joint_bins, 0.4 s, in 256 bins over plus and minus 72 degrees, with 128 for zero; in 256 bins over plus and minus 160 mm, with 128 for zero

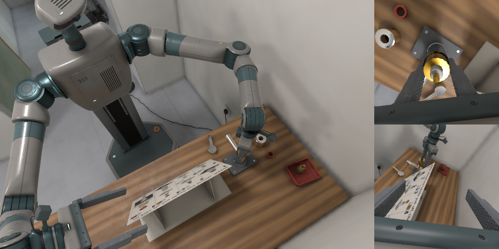R joints 73 33 -29 83 -74 88 -52, 693 -136 445, 12 88 -47, 96 2 28, 128. L joints 81 47 -78 86 -97 95 70, 672 345 142, 0 0 -100, 52 -85 0, 48. Torso joints 725. Base. Camera 905 -41 1078, -45 25 -86, 59 81 -8

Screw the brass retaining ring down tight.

128 128 128 128 128 128 128 255 130 128 125 128 129 126 43 75 129 128 128 128
